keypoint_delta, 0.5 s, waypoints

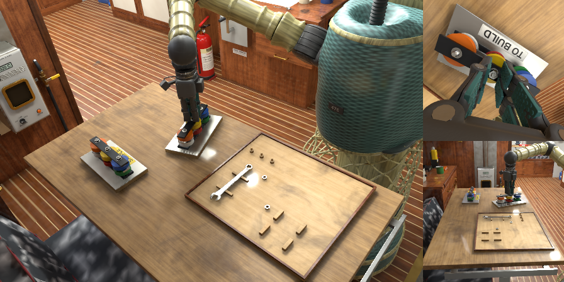R -128 709 986, 0 100 0, 16 0 99, 18. Camera 1653, -6 64 76, 100 9 0

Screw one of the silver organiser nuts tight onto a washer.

R500500500534501514463500486
